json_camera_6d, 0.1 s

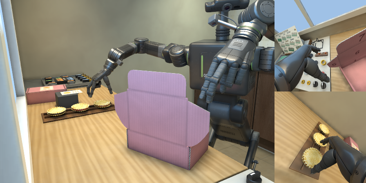R -197 11 1187, 3 97 24, -90 13 -42, 96, tips 15 -12 123, 23 105 125, 6 106 125, -10 40 67, -22 38 61. L 195 1 545, -17 93 31, 62 -14 77, 96, tips 15 12 123, 24 -106 124, 7 -106 126, -10 -40 67, -22 -39 60. Base. Camera 1223, -3 -97 -24
{"right": {"position": [-0.197, 0.011, 1.187], "rotation": [0.434, 0.209, -0.876, -0.900, 0.130, -0.415], "gripper": 0.096, "thumb": [0.015, -0.012, 0.123], "index": [0.023, 0.105, 0.125], "middle": [0.006, 0.106, 0.125], "ring": [-0.010, 0.040, 0.067], "little": [-0.022, 0.038, 0.061]}, "left": {"position": [0.195, 0.001, 0.545], "rotation": [-0.766, -0.329, 0.553, 0.619, -0.143, 0.772], "gripper": 0.096, "thumb": [0.015, 0.012, 0.123], "index": [0.024, -0.106, 0.124], "middle": [0.007, -0.106, 0.126], "ring": [-0.010, -0.040, 0.067], "little": [-0.022, -0.039, 0.060]}, "base": [0.000, 0.000, 0.000]}

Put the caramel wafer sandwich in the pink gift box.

{"right": {"position": [-0.194, 0.032, 1.195], "rotation": [0.542, 0.191, -0.819, -0.840, 0.156, -0.519], "gripper": 0.096, "thumb": [0.015, -0.011, 0.123], "index": [0.024, 0.105, 0.125], "middle": [0.006, 0.105, 0.125], "ring": [-0.010, 0.040, 0.067], "little": [-0.021, 0.039, 0.060]}, "left": {"position": [0.195, 0.001, 0.545], "rotation": [-0.766, -0.330, 0.552, 0.619, -0.144, 0.772], "gripper": 0.096, "thumb": [0.015, 0.012, 0.123], "index": [0.024, -0.105, 0.125], "middle": [0.006, -0.106, 0.126], "ring": [-0.010, -0.041, 0.066], "little": [-0.021, -0.038, 0.060]}, "base": [0.000, 0.000, 0.000]}
